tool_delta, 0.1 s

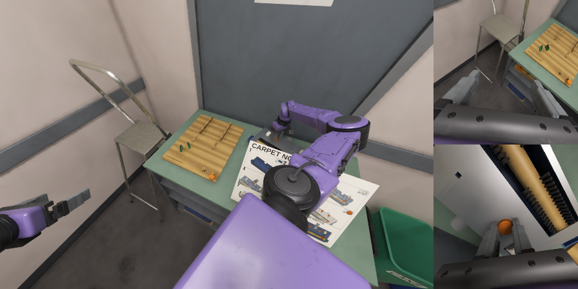R 361 637 610, 0 100 1, -96 0 -29, 26. L -406 381 145, -11 67 73, 99 0 15, 94. Base. Head -49 49. Camera 709, 0 75 66, 100 0 0

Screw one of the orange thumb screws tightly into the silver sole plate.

R501500502500500467515 L500500500 B500500500
